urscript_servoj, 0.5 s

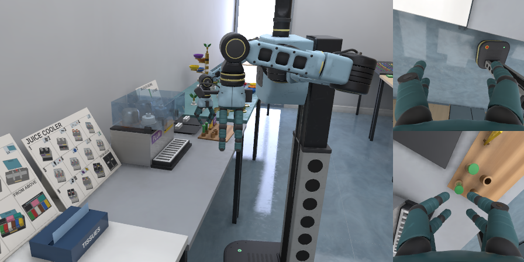R joints 49 88 -83 103 -100 57 -1, 349 -459 105, 0 0 -100, -95 -32 0, 30, tips 19 -23 131, 19 23 131, -19 23 131, -19 -23 131. L joints 86 124 -73 119 -81 101 -94, 235 528 377, 0 0 -100, 0 -100 0, 112, tips 19 66 131, 19 -66 131, -19 -66 131, -19 66 131. Torso joints 749. Base. Camera 259 1354 677, 7 -94 -33, -100 -8 2
servoj([0.8466, 1.5410, -1.4488, 1.7996, -1.7484, 0.9907, -0.0148]) # right
rq_move(187) # right
set_thumb([0.019, -0.023, 0.131]) # right
set_index([0.019, 0.023, 0.131]) # right
set_middle([-0.019, 0.023, 0.131]) # right
set_ring([-0.019, -0.023, 0.131]) # right
servoj([1.4992, 2.1645, -1.2675, 2.0724, -1.4161, 1.7654, -1.6414]) # left
rq_move(0) # left
set_thumb([0.019, 0.066, 0.131]) # left
set_index([0.019, -0.066, 0.131]) # left
set_middle([-0.019, -0.066, 0.131]) # left
set_ring([-0.019, 0.066, 0.131]) # left
set_torso([0.749])
set_base([0.000, 0.000, 0.0000])

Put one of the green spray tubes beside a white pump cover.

servoj([0.7853, 1.4465, -1.4849, 1.6847, -1.7771, 0.8951, -0.0111]) # right
set_ring([-0.019, -0.022, 0.131]) # right
set_base([0.000, 0.000, -0.0002])
